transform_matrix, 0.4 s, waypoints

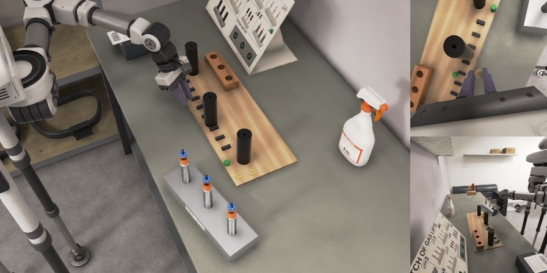R 652 25 120, 20 -30 -93, -83 -56 0, 19. Base. Camera 318 -953 1209, 23 58 -78, 91 -42 -4
matrix: 0.518 -0.832 0.200 0.652 -0.776 -0.555 -0.300 0.025 0.360 0.000 -0.933 0.120; gripper: 0.019
base: 0.000 0.000 0.000

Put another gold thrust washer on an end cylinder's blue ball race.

matrix: 0.774 -0.608 0.173 0.618 -0.594 -0.794 -0.134 -0.129 0.219 0.001 -0.976 0.174; gripper: 0.014
